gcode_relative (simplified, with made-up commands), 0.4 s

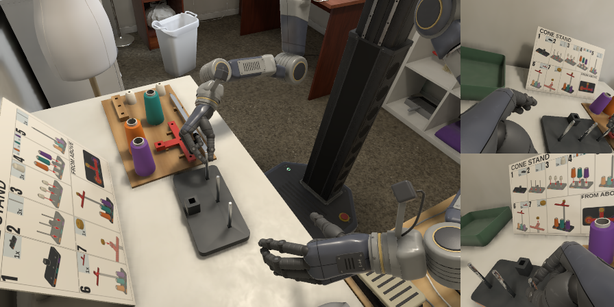R 559 1 99, 12 77 -62, 98 -17 -2, 0, tips 17 37 124, 16 53 125, 7 45 63, -10 43 56, -22 42 51. L 572 298 171, -8 -82 -57, -99 11 0, 96, tips 15 12 123, 21 -106 124, 4 -106 125, -13 -107 122, -28 -104 102. Base. Camera 843 442 663, -44 -53 -72, -79 61 3

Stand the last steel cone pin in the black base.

T1 G91 G1 X0.0 Y0.1 Z-2.4 A-0.2 B0.1 C0.0 S0.0
